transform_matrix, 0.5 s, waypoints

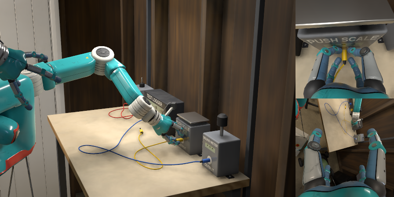R 322 -82 396, 26 74 -62, 97 -18 18, 126, tips 0 -73 123, 72 0 123, 0 72 123, -72 0 123. L 581 479 58, 60 45 -67, 80 -30 52, 27, tips 0 19 123, 18 0 122, 0 -22 123, -22 0 124. Base. Camera 901 -953 632, -29 92 -27, 95 30 0
right matrix: -0.020 0.967 0.255 0.322 0.644 -0.182 0.743 -0.082 0.765 0.179 -0.619 0.396; gripper: 0.126; thumb: 0.000 -0.073 0.123; index: 0.072 0.000 0.123; middle: 0.000 0.072 0.123; ring: -0.072 0.000 0.123
left matrix: -0.031 0.801 0.598 0.581 0.843 -0.300 0.446 0.479 0.537 0.518 -0.666 0.058; gripper: 0.027; thumb: 0.000 0.019 0.123; index: 0.018 0.000 0.122; middle: 0.000 -0.022 0.123; ring: -0.022 0.000 0.124
base: 0.000 0.000 0.000

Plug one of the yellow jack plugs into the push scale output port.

right matrix: -0.021 0.967 0.255 0.322 0.644 -0.182 0.743 -0.082 0.764 0.180 -0.619 0.396
left matrix: -0.032 0.800 0.599 0.579 0.843 -0.301 0.446 0.476 0.537 0.519 -0.664 0.059; gripper: 0.030; thumb: 0.000 0.023 0.124; index: 0.025 0.000 0.124; middle: 0.000 -0.021 0.123; ring: -0.020 0.000 0.123
